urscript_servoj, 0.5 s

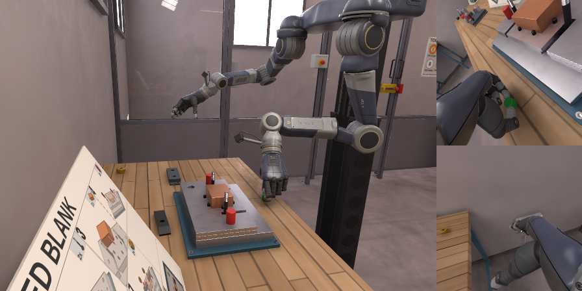R joints 89 64 -104 101 44 -34 75, 520 -331 987, 35 51 -79, 82 -57 0, 96, tips 15 -12 123, 21 106 124, 4 106 125, -13 107 122, -28 104 102. L joints 5 -9 -21 100 -41 -92 91, 346 233 824, 0 0 -100, -26 -97 0, 8, tips 18 -30 106, 18 -61 107, 6 -43 69, -10 -41 61, -21 -40 56. Torso joints 679. Base. Camera 692 967 1212, -24 -93 -27, -97 24 3
servoj([1.5555, 1.1119, -1.8094, 1.7559, 0.7718, -0.5867, 1.3070]) # right
rq_move(0) # right
set_thumb([0.015, -0.012, 0.123]) # right
set_index([0.021, 0.106, 0.124]) # right
set_middle([0.004, 0.106, 0.125]) # right
set_ring([-0.013, 0.107, 0.122]) # right
set_little([-0.028, 0.104, 0.102]) # right
servoj([0.0804, -0.1625, -0.3741, 1.7383, -0.7086, -1.5992, 1.5840]) # left
rq_move(235) # left
set_thumb([0.018, -0.030, 0.106]) # left
set_index([0.018, -0.061, 0.107]) # left
set_middle([0.006, -0.043, 0.069]) # left
set_ring([-0.010, -0.041, 0.061]) # left
set_little([-0.021, -0.040, 0.056]) # left
set_torso([0.679])
set_base([0.000, 0.000, 0.0000])

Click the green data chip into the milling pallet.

servoj([0.0700, -0.0683, -0.3852, 1.8384, -0.6851, -1.7219, 1.4322]) # left
rq_move(255) # left
set_thumb([0.019, -0.047, 0.098]) # left
set_index([0.022, -0.044, 0.097]) # left
set_middle([0.006, -0.043, 0.066]) # left
set_ring([-0.010, -0.041, 0.058]) # left
set_little([-0.021, -0.040, 0.054]) # left
set_base([0.000, 0.000, -0.0005])
